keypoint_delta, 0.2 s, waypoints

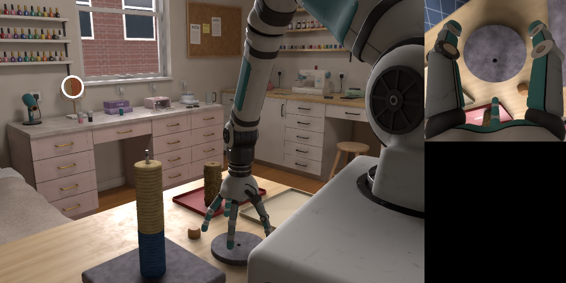R 68 450 855, 0 100 0, -81 -1 58, 158, tips 0 -90 147, 85 -28 147, 53 73 147, -53 73 147, -86 -28 147. Camera 519, 0 25 97, 100 1 0

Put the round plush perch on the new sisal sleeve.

R500518501501499500501499500t500500500i501500500m500499500r500500500l501500500
